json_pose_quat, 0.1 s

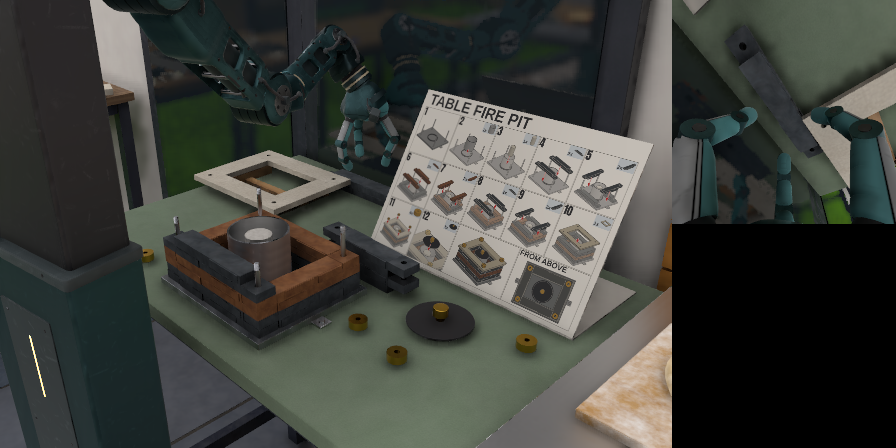R 608 30 83, 0 -1 -100, -32 95 -1, 73, tips 0 -44 152, 38 22 153, -39 22 152. Base. Camera -520 -783 603, 71 56 -44, 61 -79 -2
{"arm": {"position": [0.608, 0.030, 0.083], "rotation": [0.002, -0.162, 0.987, -0.003], "gripper": 0.073, "thumb": [0.000, -0.044, 0.152], "index": [0.038, 0.022, 0.153], "middle": [-0.039, 0.022, 0.152]}, "base": [0.000, 0.000, 0.000]}

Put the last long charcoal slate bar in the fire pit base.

{"arm": {"position": [0.608, 0.030, 0.079], "thumb": [0.000, -0.045, 0.152], "middle": [-0.039, 0.023, 0.152]}}
